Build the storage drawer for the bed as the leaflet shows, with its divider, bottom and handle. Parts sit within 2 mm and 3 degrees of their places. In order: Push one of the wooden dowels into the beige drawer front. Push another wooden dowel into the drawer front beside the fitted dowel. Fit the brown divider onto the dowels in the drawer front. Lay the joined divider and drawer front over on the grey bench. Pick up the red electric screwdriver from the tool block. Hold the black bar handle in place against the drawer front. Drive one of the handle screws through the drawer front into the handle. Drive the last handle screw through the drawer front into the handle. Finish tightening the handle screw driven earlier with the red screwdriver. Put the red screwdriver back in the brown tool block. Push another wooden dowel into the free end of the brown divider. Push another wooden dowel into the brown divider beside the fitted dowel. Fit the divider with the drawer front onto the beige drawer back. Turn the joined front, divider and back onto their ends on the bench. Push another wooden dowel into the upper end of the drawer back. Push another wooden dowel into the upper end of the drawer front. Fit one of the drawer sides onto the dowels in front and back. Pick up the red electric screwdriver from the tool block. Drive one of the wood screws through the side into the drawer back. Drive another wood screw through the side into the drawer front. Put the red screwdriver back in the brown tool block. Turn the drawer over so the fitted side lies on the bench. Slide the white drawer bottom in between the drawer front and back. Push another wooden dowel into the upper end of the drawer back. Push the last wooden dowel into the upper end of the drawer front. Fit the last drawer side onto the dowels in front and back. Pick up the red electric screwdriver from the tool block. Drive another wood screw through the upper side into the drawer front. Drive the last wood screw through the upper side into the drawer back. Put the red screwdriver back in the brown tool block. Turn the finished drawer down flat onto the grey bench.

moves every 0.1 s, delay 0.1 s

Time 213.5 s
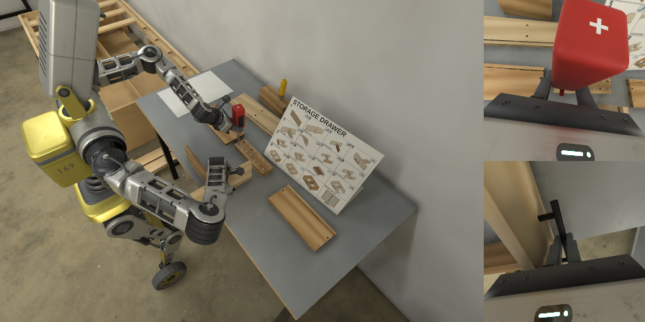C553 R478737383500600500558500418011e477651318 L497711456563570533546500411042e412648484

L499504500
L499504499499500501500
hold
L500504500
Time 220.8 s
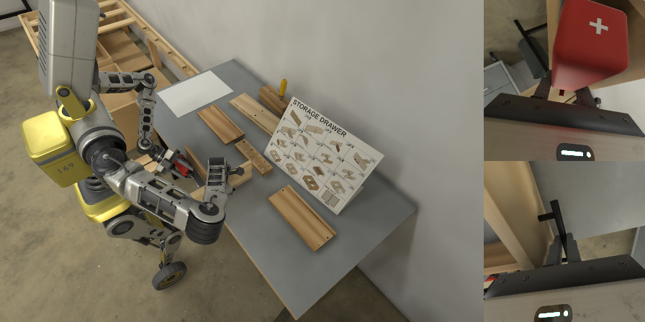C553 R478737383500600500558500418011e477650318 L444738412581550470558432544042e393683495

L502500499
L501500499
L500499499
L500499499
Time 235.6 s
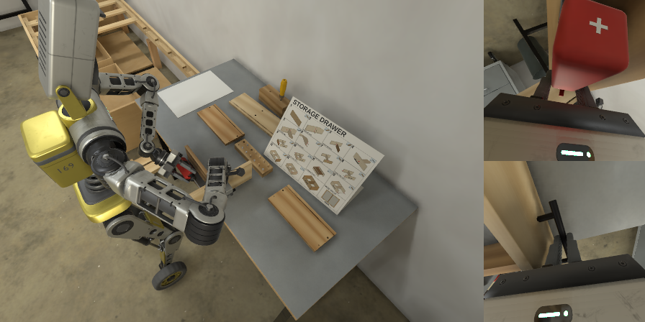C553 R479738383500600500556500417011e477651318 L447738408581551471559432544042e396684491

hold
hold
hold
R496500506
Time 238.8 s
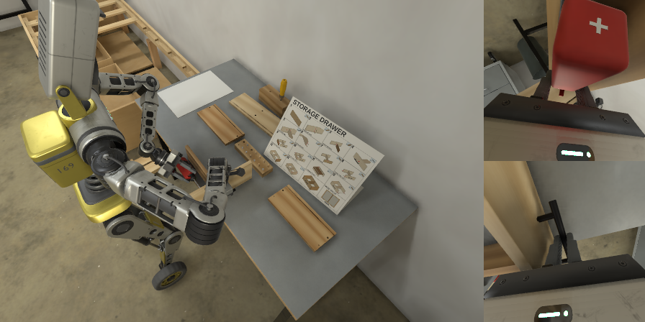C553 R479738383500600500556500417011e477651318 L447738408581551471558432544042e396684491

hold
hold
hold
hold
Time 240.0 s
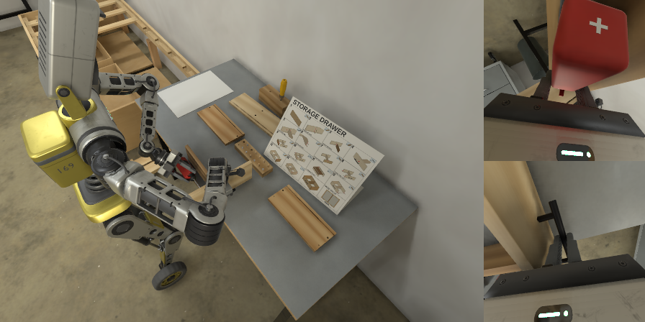C553 R479737383499600501554501416011e477651318 L447738408581551471559432544042e396684491

R495499506
hold
hold
hold
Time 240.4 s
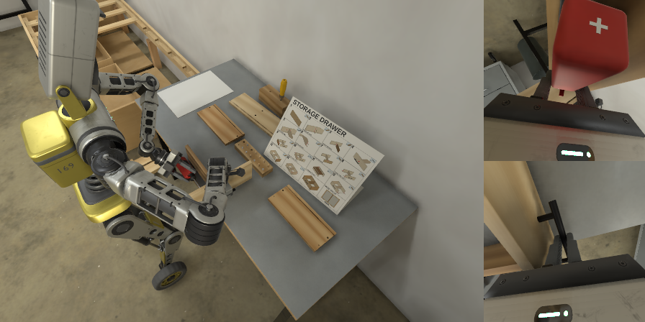C553 R479737383499600501554501416011e477651318 L447738408581551471559432544042e396684491

hold
hold
hold
hold
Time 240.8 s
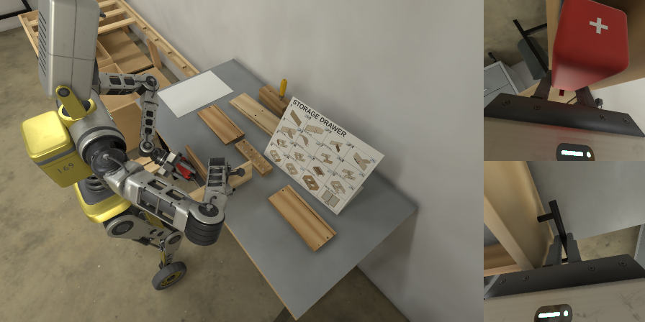C553 R479737383499600501554501416011e477651318 L447738409581551471559432544042e396684491

hold
L504497494
hold
hold
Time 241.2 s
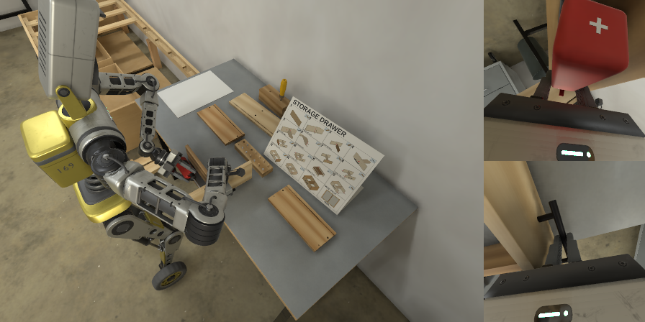C553 R479737383499600501554501416011e477651318 L447738409581551471559432544042e396684491

hold
hold
hold
hold
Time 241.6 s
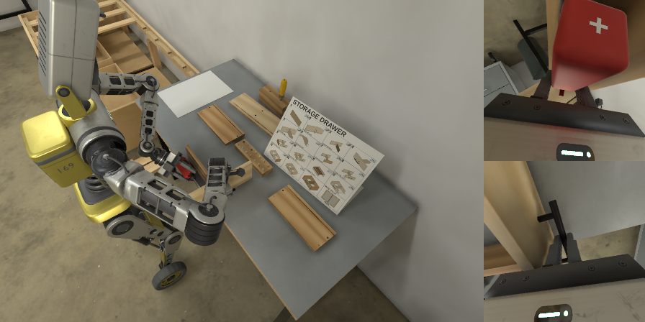C553 R479737383499600501554501416011e477651318 L447738409581551471559432544042e396684491

L503497495
L502497496
L501498498
L499498500
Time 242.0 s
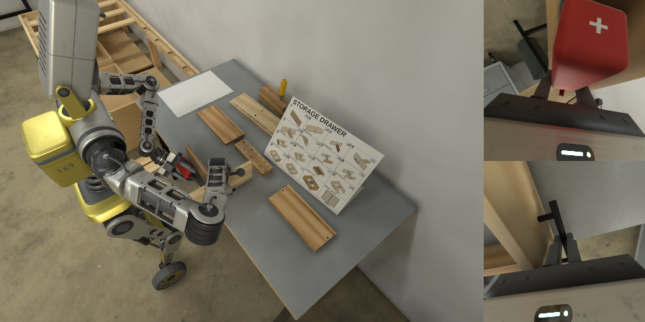C553 R478737383499600501554501416011e477651318 L447738409581551472559432544042e396683492

R497499503501501501500 L498499501
R499499500500498500500 L498499501
R501500499499497499500
R502500497498496499500 L500500500
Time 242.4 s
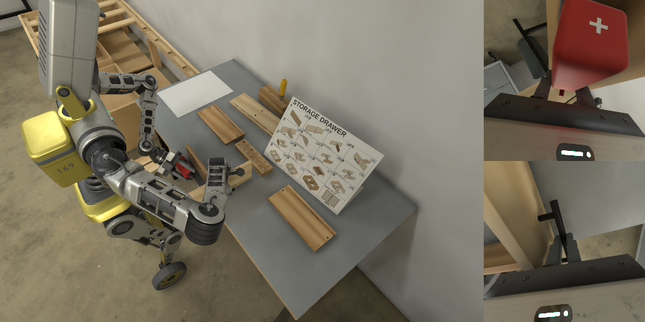C553 R478737384498600502554502416011e477651318 L446738410581550470558432544042e395684493

R502500497 L501500499
L501499499
hold
hold
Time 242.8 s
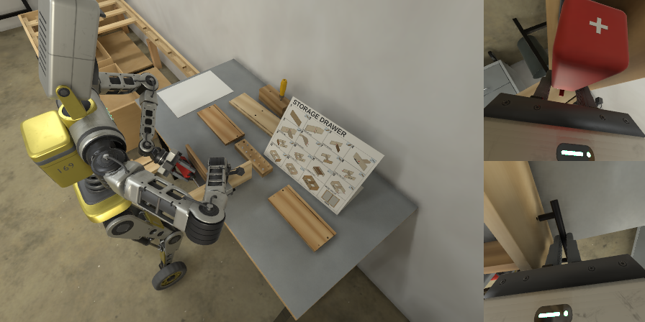C553 R478737383499600500557500418011e477651318 L446738409581550470558432544042e395684492

hold
hold
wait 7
L499499501
L498499503
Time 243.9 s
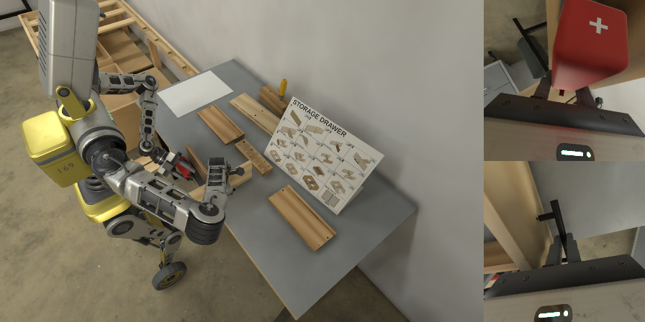C553 R478737383499600500557500418011e477651318 L446738409581550470558432544042e395684492

R499499501500500499500 L498500504501501500500
L499500503
R499500501501501499500 L500499503501502500500
R499500501 L501499502
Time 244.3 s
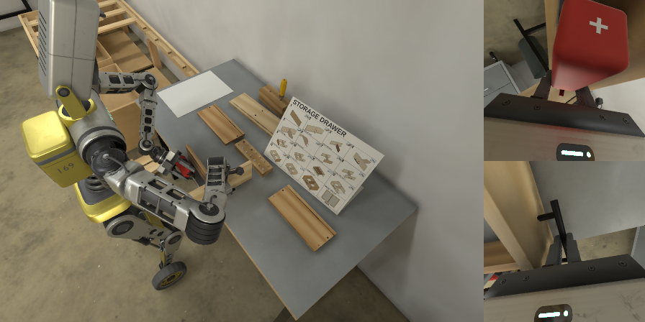C553 R478737383501600500557500418011e477651318 L446738411581550469559431543042e394682494

R499499502500502499500 L501499502500501500500
hold
hold
R500499500501500500500
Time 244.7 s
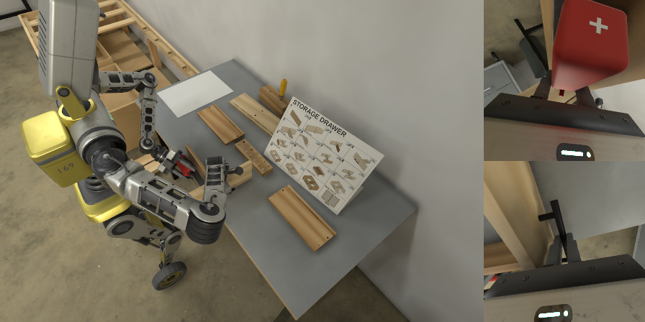C553 R478737384501600500555499417011e477651319 L446738411580550468560432542042e394682494

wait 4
R500500500
hold
hold
hold
L500500499
hold
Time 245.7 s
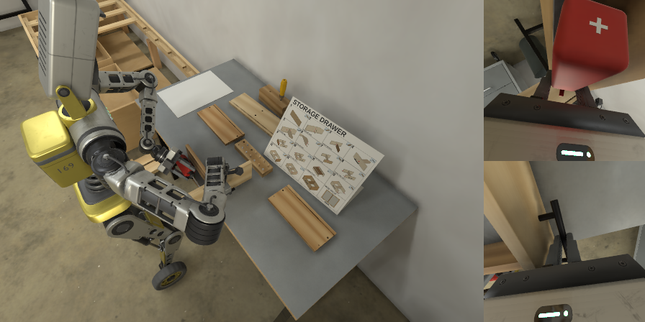C553 R478737384501600501555500417011e477651318 L446738411580550468559432542042e394682494

L500500498500500501500
R499499500
R499499501500501500500 L500499498
L501499498
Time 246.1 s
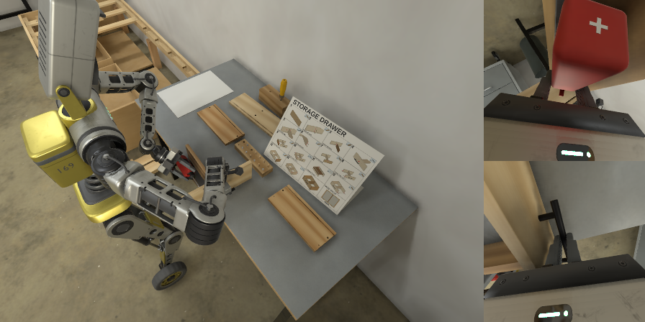C553 R478737384502600501555500417011e477651318 L446738410580551468560432542042e394682494

R499500502501501501500 L501499497
L501499498500501500500
R499499501 L500499498
hold
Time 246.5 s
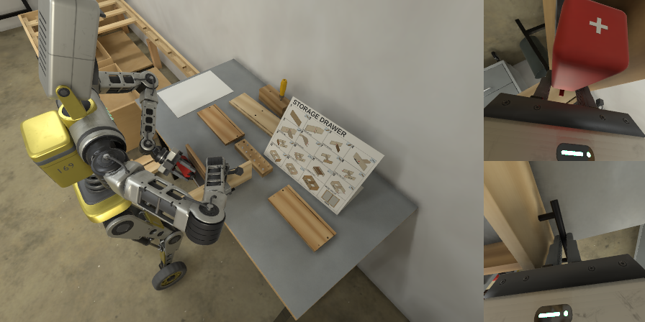C553 R478737384501600501555500416011e477651318 L446738410580551468560432542042e395682493

hold
hold
R499499502501502500500
R498499503501503500500 L501499498
R498499504502503501500 L501499497
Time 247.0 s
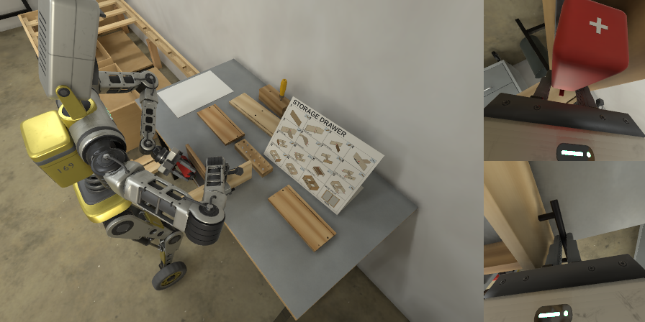C553 R478737384501600501554500416011e477651318 L446738410580551468560432542042e395682494

R497499505502503502500 L502498495500502499500
R497499505503504502500 L502498494
R496499506503505501500 L503498493
hold
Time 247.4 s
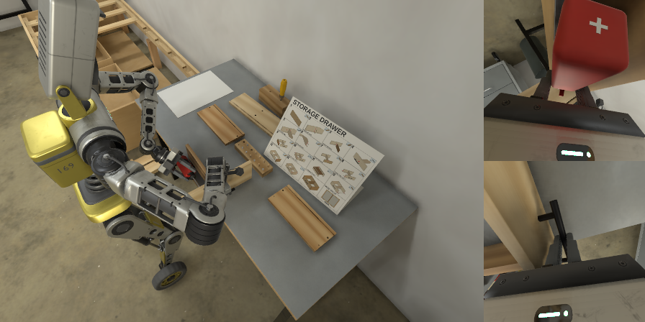C553 R478737384501600502552501415011e477651318 L447738410580551469560432542042e395682493

L503498492499502499500
hold
hold
hold
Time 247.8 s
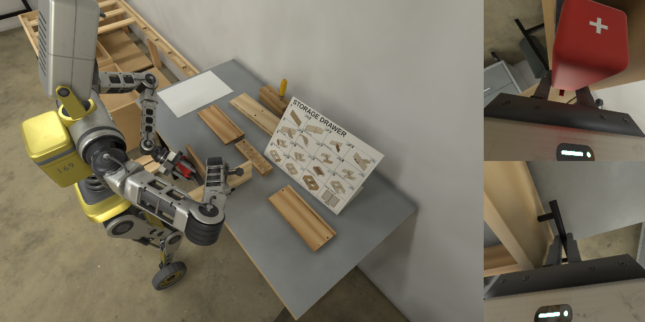C553 R478737384501600501552501414011e477651318 L447738410580551468560432542042e395682493

hold
hold
hold
hold
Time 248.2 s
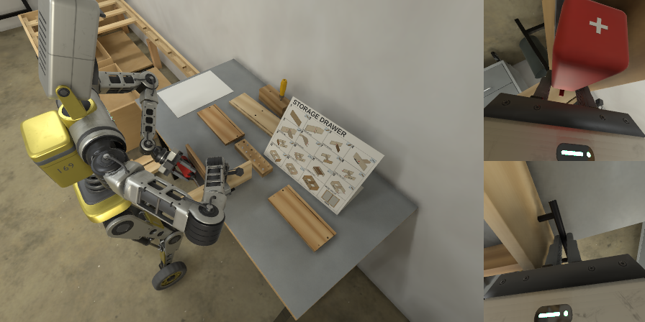C553 R478737384501600501552501414011e477651318 L447738410580551468560432542042e395682493

hold
hold
hold
hold
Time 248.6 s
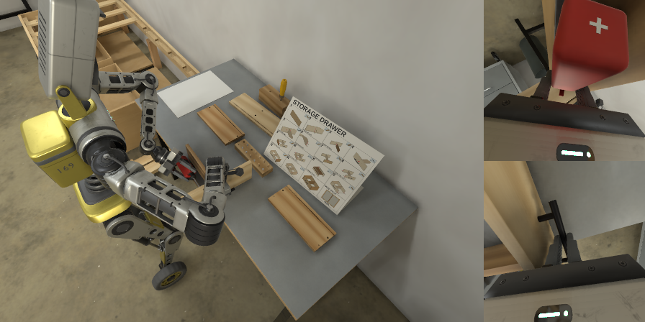C553 R478737384501600502552501414011e477651318 L447738410580551468560432542042e395682493

hold
hold
hold
hold
